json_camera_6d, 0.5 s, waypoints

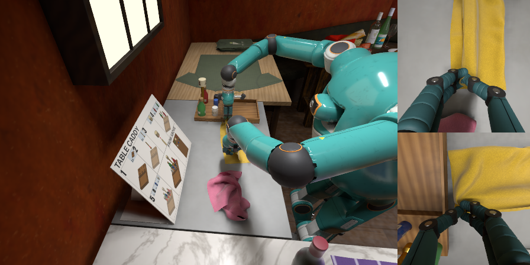R 144 -78 1160, 5 80 60, -2 61 -80, 0, tips 0 -9 145, 12 1 147, -12 0 147. L 142 75 970, 6 41 91, 100 -3 -5, 0, tips 0 4 145, 12 -1 147, -12 -4 148. Base. Camera 711, -4 -79 -61
{"right": {"position": [0.144, -0.078, 1.160], "rotation": [0.999, -0.027, -0.044, -0.018, 0.606, -0.796], "gripper": 0.000, "thumb": [0.000, -0.009, 0.145], "index": [0.012, 0.001, 0.147], "middle": [-0.012, 0.000, 0.147]}, "left": {"position": [0.142, 0.075, 0.970], "rotation": [-0.007, -0.910, 0.414, 0.998, -0.030, -0.048], "gripper": 0.000, "thumb": [0.000, 0.004, 0.145], "index": [0.012, -0.001, 0.147], "middle": [-0.012, -0.004, 0.148]}, "base": [0.000, 0.000, 0.000]}

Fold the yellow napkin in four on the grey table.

{"right": {"position": [0.130, -0.060, 1.172], "rotation": [0.999, -0.026, -0.044, -0.019, 0.606, -0.795], "gripper": 0.000, "thumb": [0.000, 0.007, 0.138], "index": [0.012, -0.011, 0.141], "middle": [-0.012, -0.011, 0.141]}, "left": {"position": [0.127, 0.091, 0.980], "rotation": [-0.008, -0.910, 0.414, 0.998, -0.030, -0.047], "gripper": 0.000, "thumb": [0.000, -0.010, 0.138], "index": [0.012, 0.011, 0.141], "middle": [-0.012, 0.011, 0.141]}, "base": [0.000, 0.000, 0.000]}
